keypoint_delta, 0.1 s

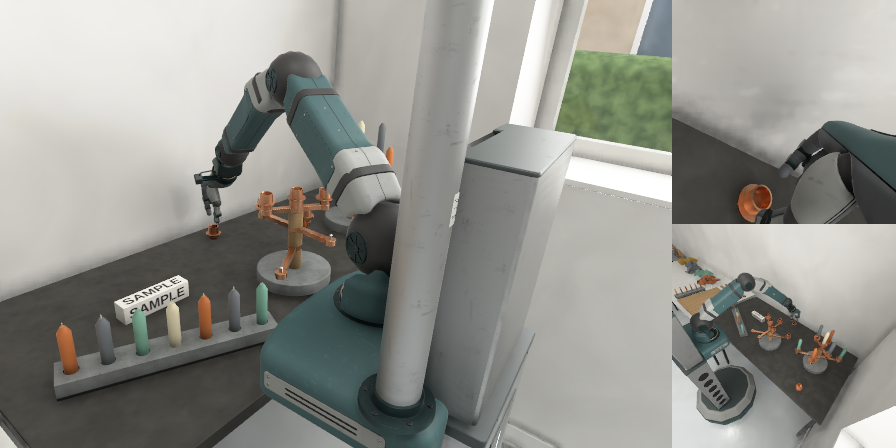R -307 508 1174, 0 100 0, -56 1 83, 25, tips 15 19 124, 15 75 125, 7 43 74. Base. Camera 1342, 3 40 92, 100 -7 0

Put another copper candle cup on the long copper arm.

R497505501500500500500500500t500499500m500500500 B500500500
